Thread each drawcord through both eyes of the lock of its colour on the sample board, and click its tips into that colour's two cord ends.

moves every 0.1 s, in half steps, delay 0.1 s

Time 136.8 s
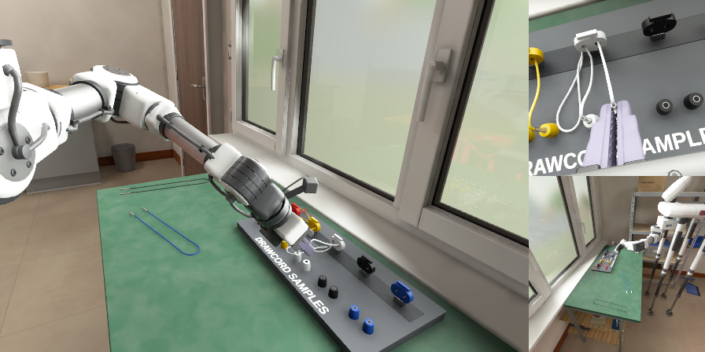C522 R525601388555578531549500413003e420526415

R498508501e504496499
R497514502
R498518504
R498518504
R497514502
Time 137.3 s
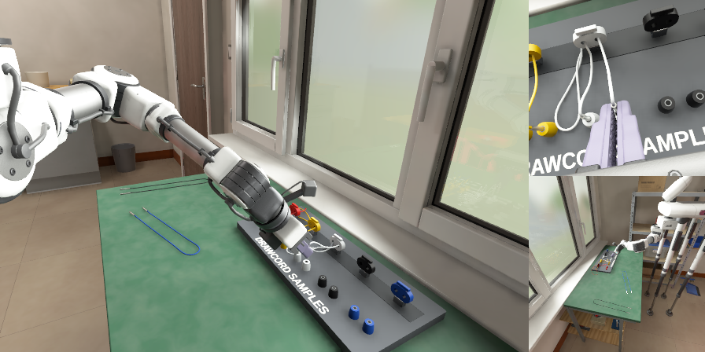C522 R525603389555578531549500413003e420527415

R498510501
R500508500
R500508500
R500508500
hold
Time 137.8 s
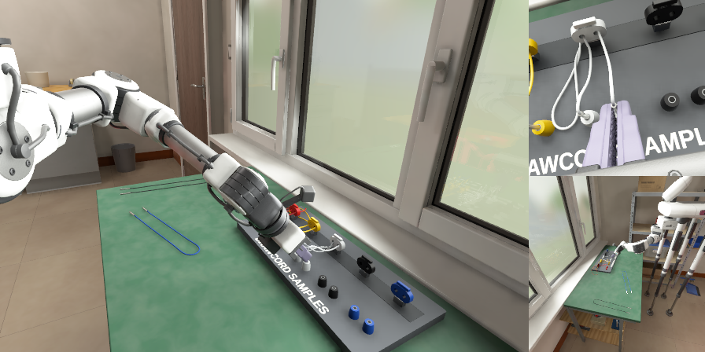C522 R525606389555578531549500413003e420529415

hold
R500510500
R500516500
R500520500
R500522500
